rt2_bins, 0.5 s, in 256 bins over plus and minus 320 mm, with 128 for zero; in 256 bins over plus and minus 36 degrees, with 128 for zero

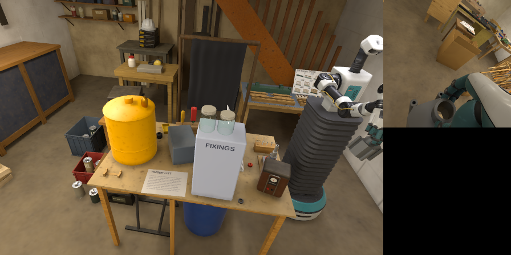R 661 -248 488, 0 0 -100, 91 -42 0, 34, tips 15 21 124, 24 70 125, 7 71 126, -10 43 56, -22 42 51. Base. Camera 1456 -1053 1038, -82 -2 -57, -6 100 5

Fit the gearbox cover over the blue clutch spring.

0 121 121 107 142 128 170 203 128 128 128 128 128 128 128 128 128 128 128 128 128 128 128 128 128 128
